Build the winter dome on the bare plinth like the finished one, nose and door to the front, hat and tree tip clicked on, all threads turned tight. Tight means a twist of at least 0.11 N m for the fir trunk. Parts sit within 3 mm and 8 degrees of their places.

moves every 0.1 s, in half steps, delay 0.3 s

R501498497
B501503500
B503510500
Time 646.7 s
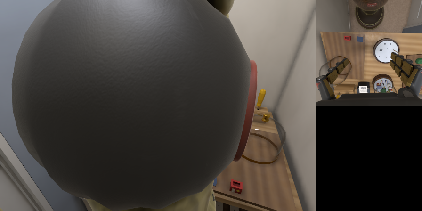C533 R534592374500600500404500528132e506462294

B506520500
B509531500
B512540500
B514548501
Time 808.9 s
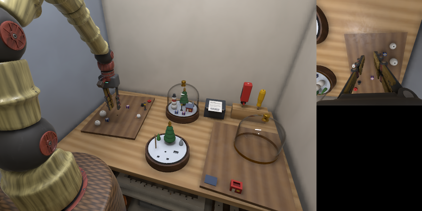C533 R434629454501600499403501523031e427485379

R459572525
R479564512
R494546501
R503522497
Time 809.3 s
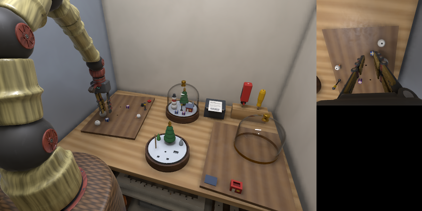C533 R419642463501600499403501524031e420495390

R503504497
R501498497503500501500
R501498497
hold
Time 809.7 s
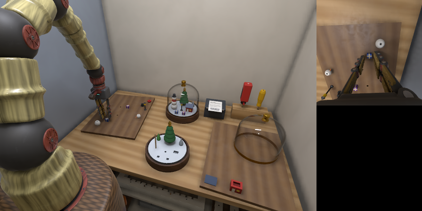C533 R417650464500600499403501524031e419501396

hold
hold
R503496497
R505496496
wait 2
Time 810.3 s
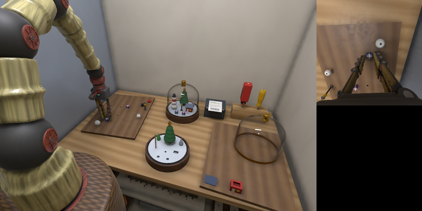C533 R417650464500600500403500524031e419501396

hold
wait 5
R499510498
R497524499
R499528498
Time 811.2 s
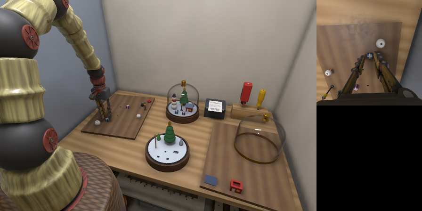C533 R418650463500600500403500524031e419501396

R501522497
R500512496
hold
R501496497
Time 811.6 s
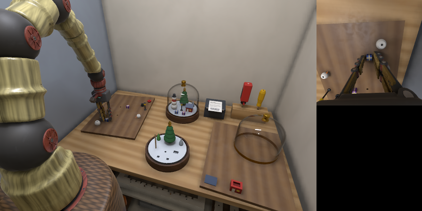C533 R417655464500600500403500524031e419504398

R501496497500500500483
hold
hold
hold
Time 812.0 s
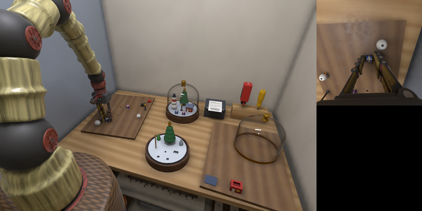C533 R417657464500600500403500524031e419505399

hold
hold
hold
hold
R501496497500500500495
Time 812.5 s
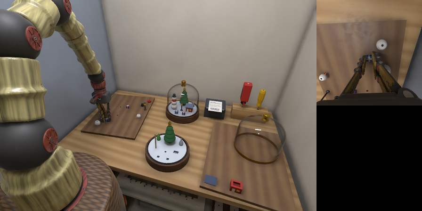C533 R417657464500600500403500524018e419505399

hold
hold
hold
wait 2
R502482499501500502490
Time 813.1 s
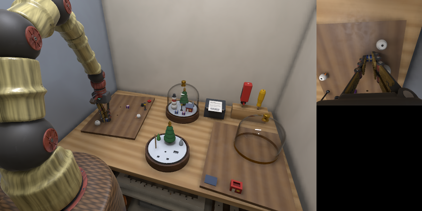C533 R417657464500600500403500524017e419505399

R503462497
R510438489
R521422479
R538420463
R555428446497502499500
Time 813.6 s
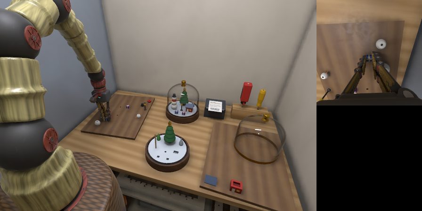C533 R417652463500600500403500524017e420501395

R565444435497504499500
R569454429499504498500
R572464426499504498500
R573470425
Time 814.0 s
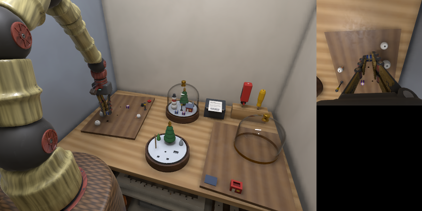C533 R426637455500600500403500525017e425489382

R573474423498504501500
R574476422
R575476424497502499500
R575476424497504499500
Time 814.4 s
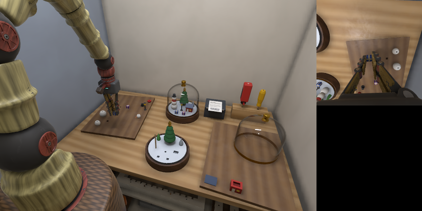C533 R439630441500600501404500527017e429483372

R575476424
R574476422499502498500
R574476422498502496500
R575474424498504496500
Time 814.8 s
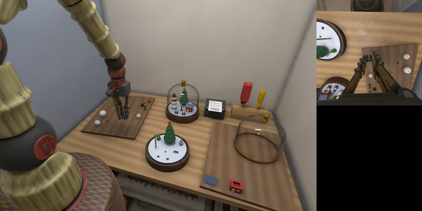C533 R457625423499600500404499530017e436476357

R575474424497504499500
R575476424497504499500
R575478424
R573478425499502498500
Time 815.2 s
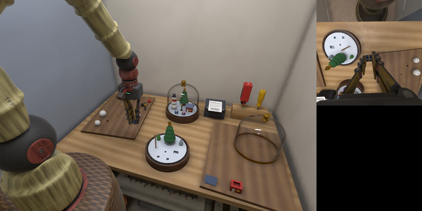C533 R470621409499600501405499531017e437473349

R568482427499502498500
R561488435497504499500
R540506458
R519522483
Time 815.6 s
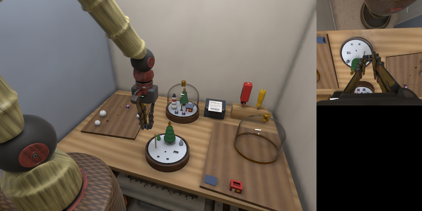C533 R488616392499600501406499533017e440471339

R505520496
hold
Re509486509
Re510490508
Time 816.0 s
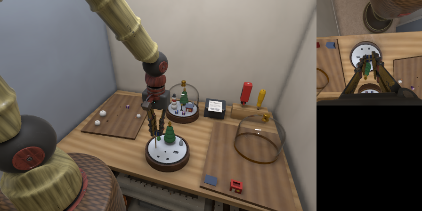C533 R495618384499600500406499535017e443471339

hold
hold
hold
hold
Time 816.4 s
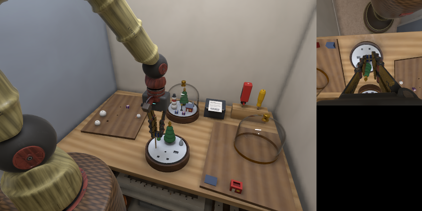C533 R495618384500600500406500535017e444471340

R497496499
R496496500
hold
hold
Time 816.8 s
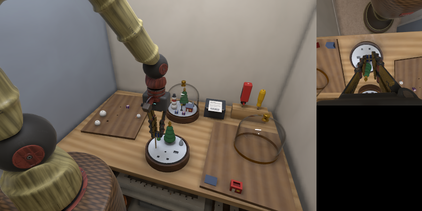C533 R495619385499600500406500535017e445471340

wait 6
R497512497
R497532497
R497558497
R497576497
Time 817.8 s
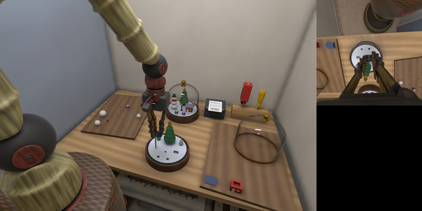C533 R495619385499600500406500535017e445471341

R497584497
R498580496
R497562497
R497542497
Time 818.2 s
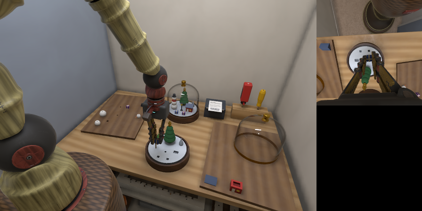C533 R495633385499600499406499535017e454478349

R497518497501500497500
hold
R497496499
hold
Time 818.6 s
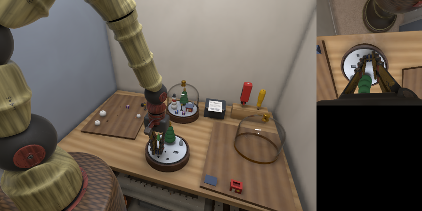C533 R495645385499600499406499535017e459483353

hold
R499498498
hold
R499498498
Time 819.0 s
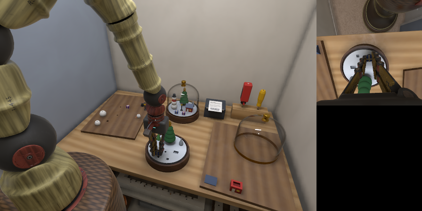C533 R495645385500600500406500535017e459483354

R499498498
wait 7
R499504498
R500510500
R500512500
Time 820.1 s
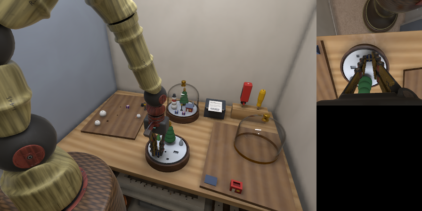C533 R495646384500600500406500535017e460484354

R498512501
R497512499
R499510498
R499504498
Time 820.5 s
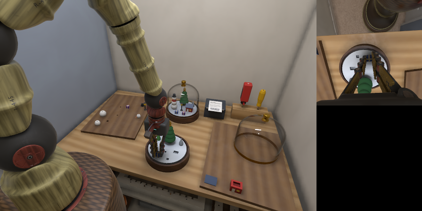C533 R495649385500600500406500535017e462486355

hold
hold
R499500498500498500510
R499500498500498500508
hold
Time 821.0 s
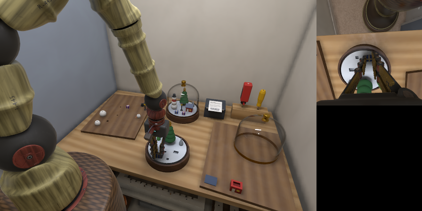C533 R495650385500600500406500535017e462487356

hold
hold
hold
hold
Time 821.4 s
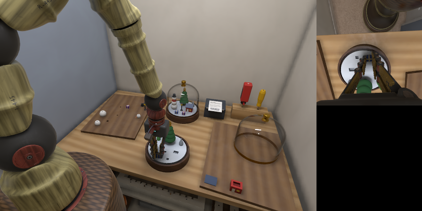C533 R495650385500600500406500534019e462487356

hold
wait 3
R497480499
R497462499
R500434500
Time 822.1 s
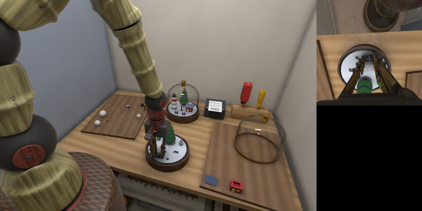C533 R495650385500600500406500534025e463487356

R496414502
R491402515
R483404534500500500506
R473426561
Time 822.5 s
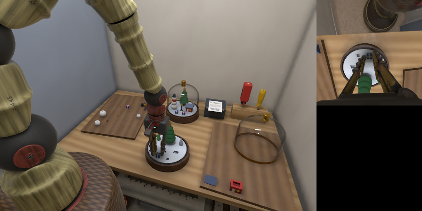C533 R495643385500600500406500534025e458482352

R463452583
R456476597499498503500
R455492600499496503500
R455502600501496502500
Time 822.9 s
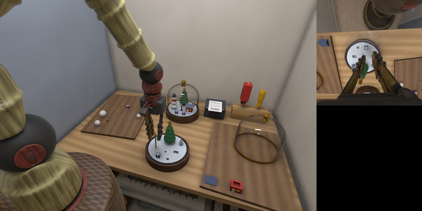C533 R491623394501600500406501534025e446473348

R454506598
R453510599503498501500
R453512599503496501500
R455512600
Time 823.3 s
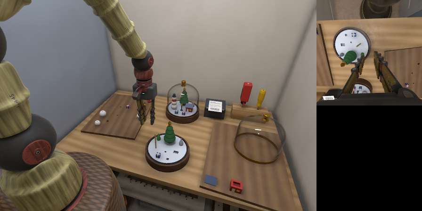C533 R481622415500600499405501532031e444476359

R455512600503498501500
R454512598503498501500
R454512598503498501500
R454512598503498501500
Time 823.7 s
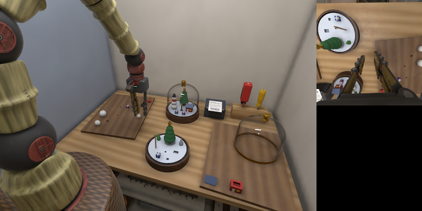C533 R473625434501600499405501530031e443480369

R455512600503496501500
R455514600
R457514599503498501500
R456516597503498501500
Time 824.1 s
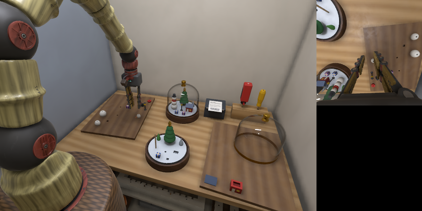C533 R462628458500600499404501528031e440489386

R457520594503496501500
R458532592
R462544585503498501500
R469560567
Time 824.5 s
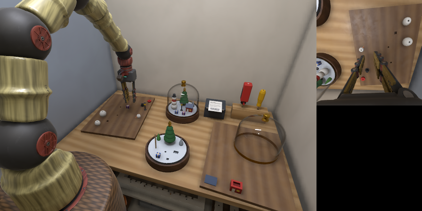C533 R454631477500600499404501527031e437497396

R478568548
R490562522
R498542505
R501520497
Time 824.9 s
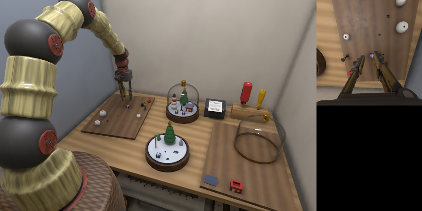C533 R445642496500600499403500525031e433515412

hold
hold
R501498497500500500500
hold
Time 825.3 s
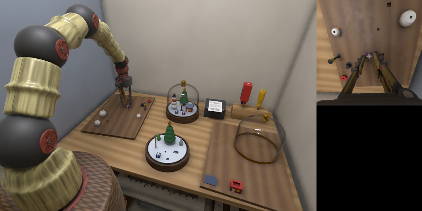C533 R444650498500600500403500525031e433519414

hold
R501496497
hold
hold
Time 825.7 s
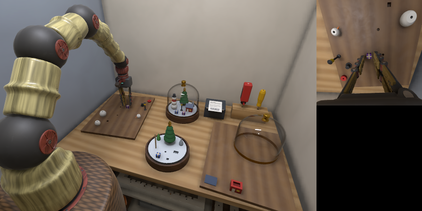C533 R444651498500600500403500525031e433519414

hold
R502510499500498500500
R502522499
R501528497
R501522497
R501510497
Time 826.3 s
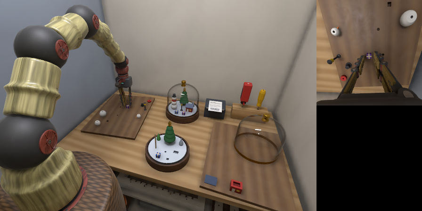C533 R444652498500600500403500524031e433521415

hold
R501496497
R500496496500500500483
hold
